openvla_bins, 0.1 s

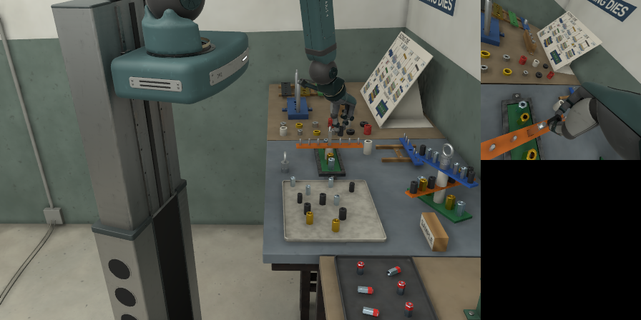R 311 -102 1357, 1 87 50, 82 -29 49, 5, tips 15 32 124, 16 59 125, 6 45 63. Base. Camera 662, -4 -89 -46

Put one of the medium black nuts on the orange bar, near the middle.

128 130 129 128 128 128 0 128 128 128 128 128 128 128 128 128 128 128 128
